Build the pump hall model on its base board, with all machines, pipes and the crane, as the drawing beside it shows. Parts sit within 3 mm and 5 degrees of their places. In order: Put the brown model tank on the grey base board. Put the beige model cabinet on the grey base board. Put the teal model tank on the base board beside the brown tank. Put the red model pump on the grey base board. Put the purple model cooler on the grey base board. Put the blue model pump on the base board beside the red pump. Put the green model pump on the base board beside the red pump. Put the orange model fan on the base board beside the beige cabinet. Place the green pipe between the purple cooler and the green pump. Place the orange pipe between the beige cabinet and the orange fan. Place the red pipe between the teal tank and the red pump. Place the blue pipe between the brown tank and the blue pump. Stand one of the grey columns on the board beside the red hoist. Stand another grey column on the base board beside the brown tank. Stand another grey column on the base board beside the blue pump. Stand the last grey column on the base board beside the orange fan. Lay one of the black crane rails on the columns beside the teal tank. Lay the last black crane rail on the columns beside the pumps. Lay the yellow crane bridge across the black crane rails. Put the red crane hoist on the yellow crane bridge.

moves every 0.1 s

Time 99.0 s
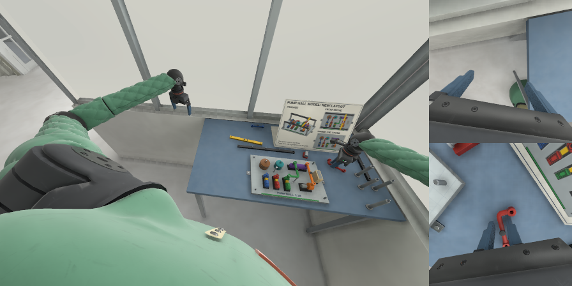C552 R674688356500600500560500580024e682582239 L448650432500600500587500450110e355600345

R500504499500500499476
hold
R500499498500500500500
hold
hold
hold
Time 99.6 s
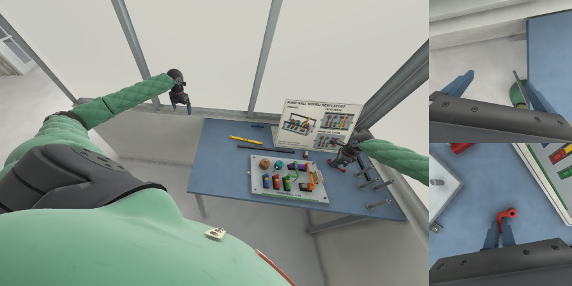C552 R674689356500600500560500580009e682581240 L448650432500600500587500450110e355600345

R500498499
R500493499
R499485499
R496470498500501500500
R489457498500503500500
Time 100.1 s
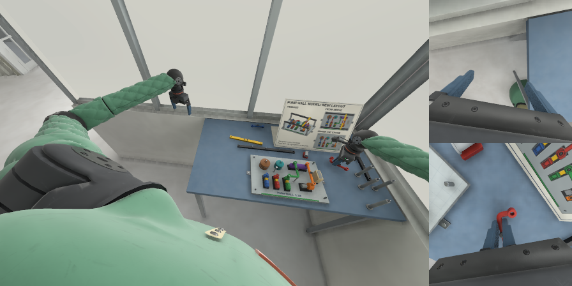C552 R673681356500600500561500579009e683579238 L448650432500600500587500450110e355600345

R473455497500507500500e503483500
R457462495500512500500e501487505
R446472494500517500500e499493508
R442483494500520501500e497501511
R441490494500523501500e495505515
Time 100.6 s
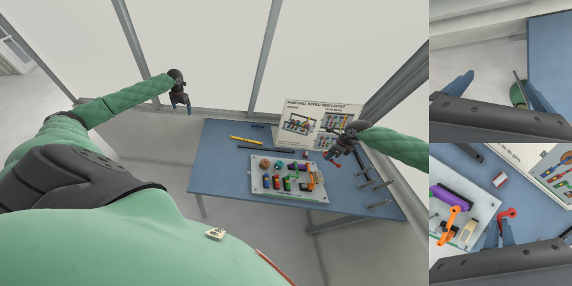C552 R649665354501600501580499560009e685572237 L448650432500600500587500450110e355600345

R440492493500524501500e494506517
R440492493500525501500e493507519
R440491493500525501500e492507522
R441491493499524500500
R440491493500524500500
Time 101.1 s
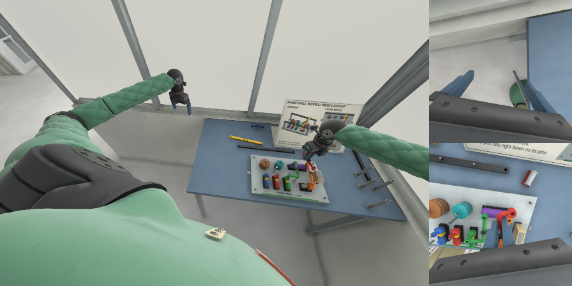C552 R617662350501600500598499519009e682574245 L448650432500600500587500450110e355600345

R440492494500523501500
R440493494500521501500e486511530
R440498493500517500500e483512534
R445504494500513500500e482516532
R461513495e484519524
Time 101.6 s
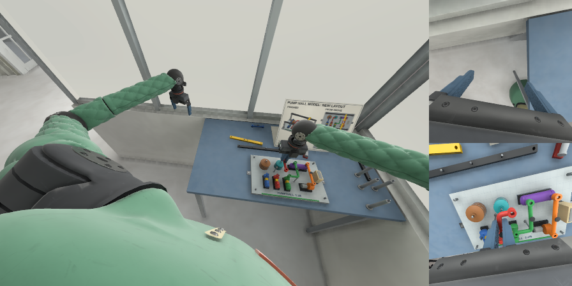C552 R588662348501600500599499488009e676580258 L448650432500600500587500450110e356600345

R480517496e489516514
R494516497e494510507
R499511498
R500507499
R500504499
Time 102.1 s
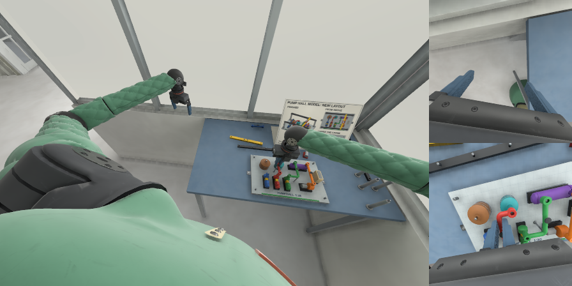C552 R585669347500600500599500488009e673585261 L448650432500600500587500450110e356600345

R500501499500501500500
hold
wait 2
R500499499
R500500500501500502500
R500502500
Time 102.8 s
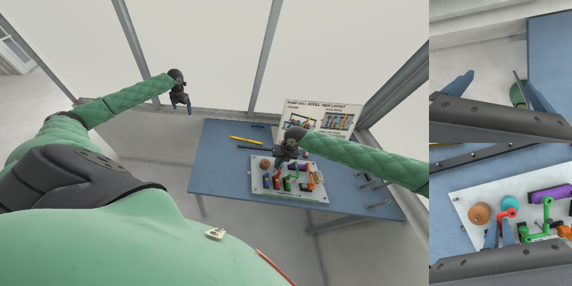C552 R585669347499600500599501487009e673586261 L448650432500600500587500450110e356600345

R501503499
R501504499
R500504499
R500504499
R500503499
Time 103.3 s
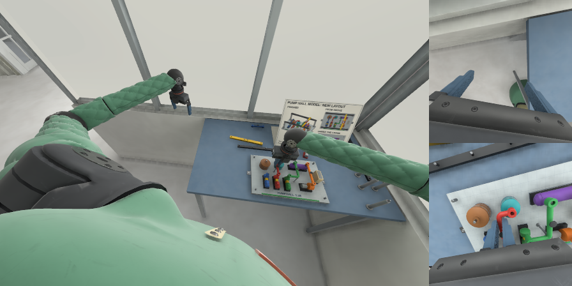C552 R585672348499600500599501487009e673587260 L448650432500600500587500450110e356600345

R501503499
hold
hold
R500499499
hold
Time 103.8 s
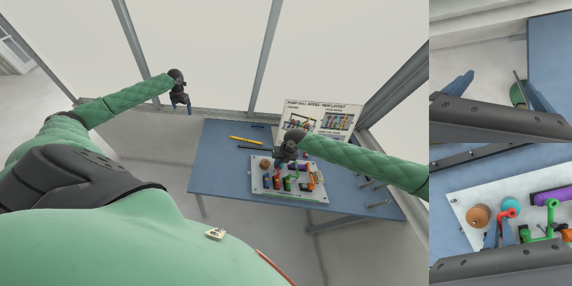C552 R585672348499600500599502487009e673588260 L449650432500600500587500450110e356600345

hold
hold
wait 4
R500499499500500500514
R500499499500500500512
hold
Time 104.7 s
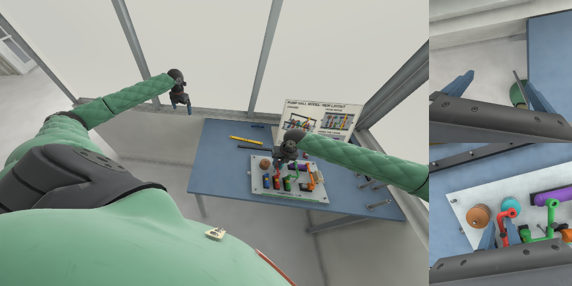C552 R585672348499600500599501487021e673588261 L448650432500600500587500450110e356600345

hold
R500496498
R499489499
R494482504500497501500
R479481518500491500500
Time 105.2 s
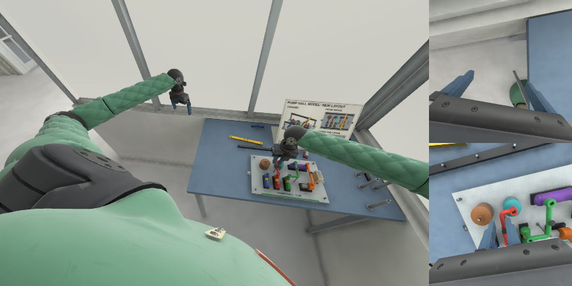C552 R583668349498600500600502490021e673586261 L448650432500600500587500450110e356600345

R466486531500485500500e474496547
R460495540500480500500e467500553
R461501544500476500505e463501553
R466505545501472500500e461502550
R472506546501469500500e461500546
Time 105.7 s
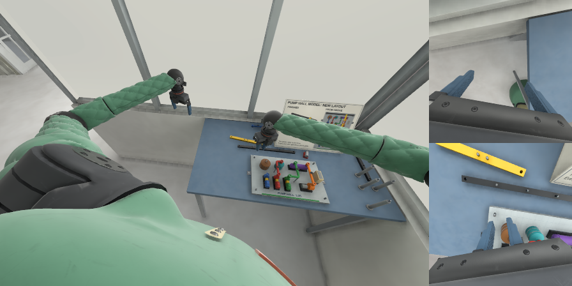C552 R564667371498600499595502532026e658585285 L449650431500600500587500450110e356600344

R478507547501467500500
R483507549501466500500
R490507551501466500500
R497508553502466499503
R504508553502467499500e462500530
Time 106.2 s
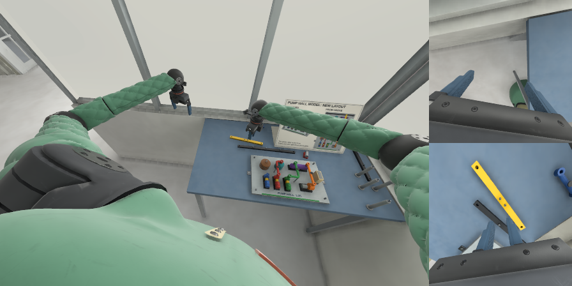C552 R557672398499600499560501580027e639585303 L449650431500600500587500450110e356600344

R510508553501467500500e461501529
R517506554501470500496e461505525
R523507553502473500500e460507524
R528506550502478500500e459507523
R530506546501483500500e456508522
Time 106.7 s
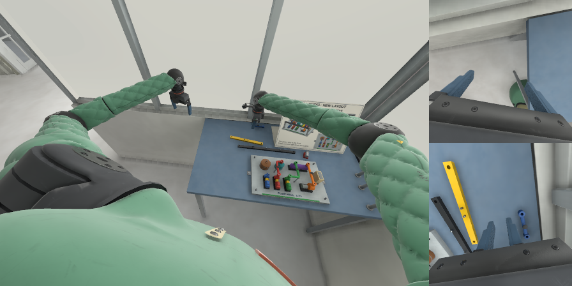C552 R567677426499600499515501599025e622585314 L449650431500600500587500450110e356600344

R526505536501490500500
R520504524
R514504513
R508505505
R503504501
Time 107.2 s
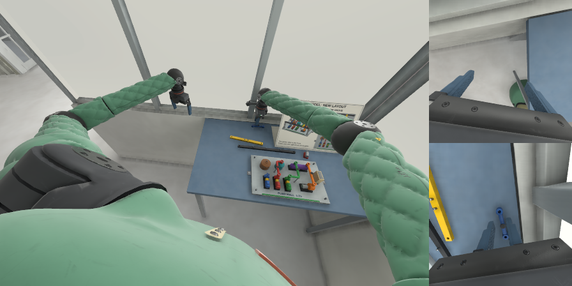C552 R574680436499600499509501600025e612587319 L449650431500600500587500450110e356599344

R502502499
hold
R501499498
hold
hold
R501508498501501499500
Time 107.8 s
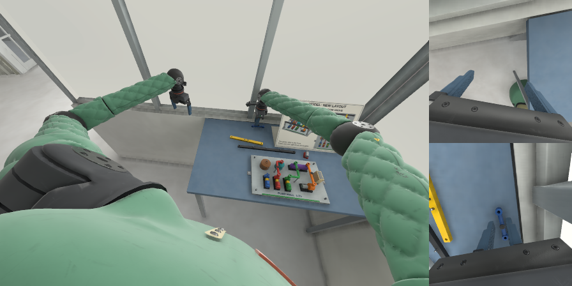C552 R574681436499600500509500600025e611588319 L449650431500600500587500450110e356599344

R502517498
R501519497
R501512498
R500506498
R500503499500500500475
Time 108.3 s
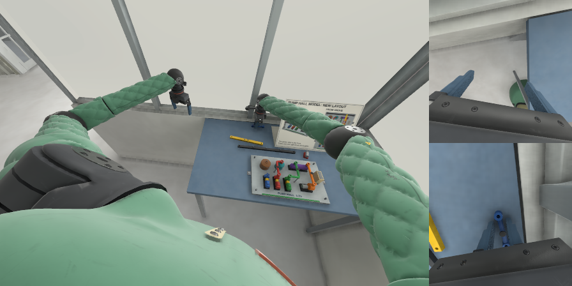C552 R575689436500600500510500599025e609592318 L449650431500600500587500450110e356599344

hold
hold
hold
R500497498
R500492498
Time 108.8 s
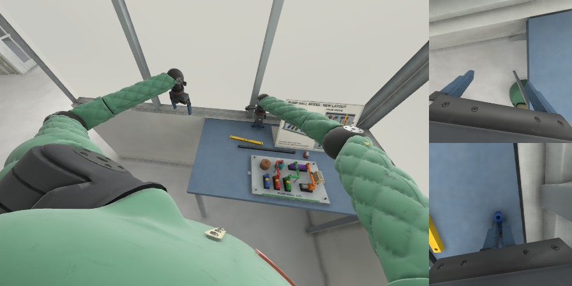C552 R575689436500600500510500599009e608593319 L449650431500600500587500450110e356599344

R499485496500501500500
R495476485500505500500e509489499
R488471471500510500500
R485473458500518500500
R482477449500524500500e533493483
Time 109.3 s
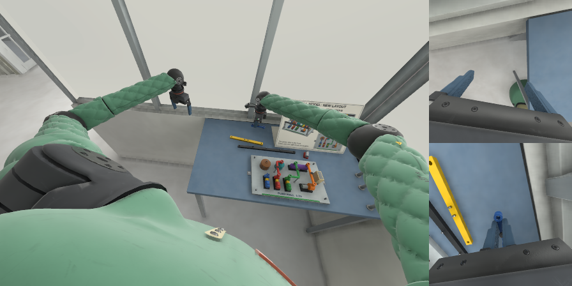C552 R570677423501600501529499596009e622586314 L449650431500600500587500450110e356599344

R484483445500528501500e531497482
R485485444499531501500e528498482
R489487444499534501500e526500481
R491487445499535501500e525502480
R495487445499535501500e525503478
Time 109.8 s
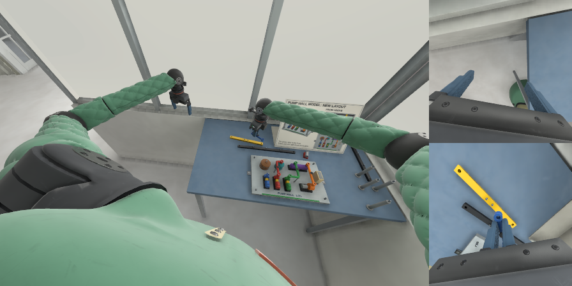C552 R564670396501600501576499565009e641582302 L449650431500600500587500450110e356599344

R498488443499535501500e525505476
R502487444499534500500e525505474
R504488443499534500500e525505473
R507488443500532500500e526504470
R511488442500530500500e527503467
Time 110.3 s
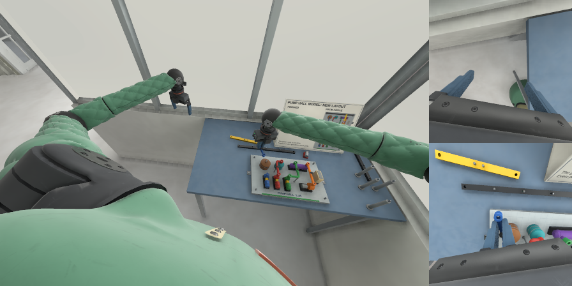C552 R566664368501600501599499512009e657583287 L449650431500600500587500450110e356600344

R514490443499525501500
R516496446499519501500
R514505459499511500500
R509512475
R504514488
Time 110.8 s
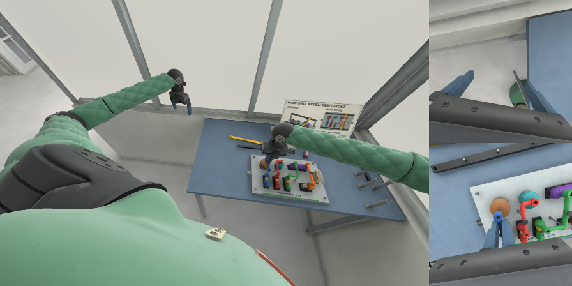C552 R571666349501600500599499489009e667585271 L448650432500600500587500450110e356600345

R502511496
R501508499
R500504498
hold
hold
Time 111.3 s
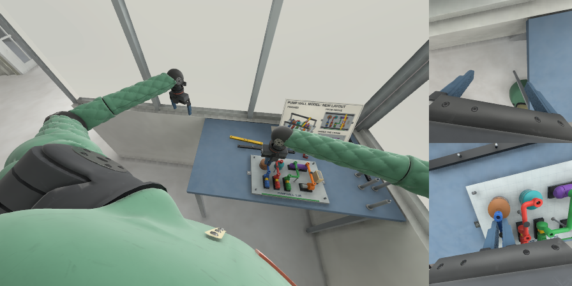C552 R572669348501600500599499489009e668588270 L449650431500600500587500450110e356600345

hold
hold
hold
R501500500
R501502500
R501503499
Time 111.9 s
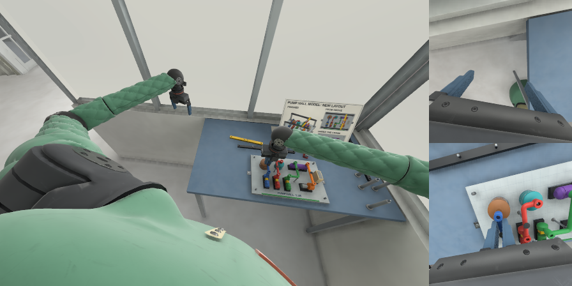C552 R572670348501600500599499489009e668588270 L449650432500600500587500450110e356600345

R501504499
R501504499
R500504499
R500504499e497502504
R500504498e497501504
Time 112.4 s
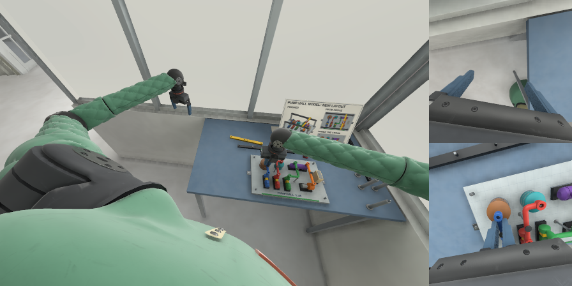C552 R572673348501600500599499489009e667589270 L449650432500600500587500450110e356600345

hold
hold
hold
R500499499
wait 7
R500499499500500500514
R500499499500500500512
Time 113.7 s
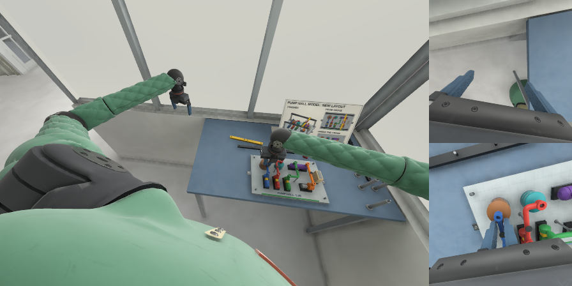C552 R572673348501600500599499489023e667589270 L449650432500600500587500450110e356600345

hold
hold
R501496498
R501488498
R507478498
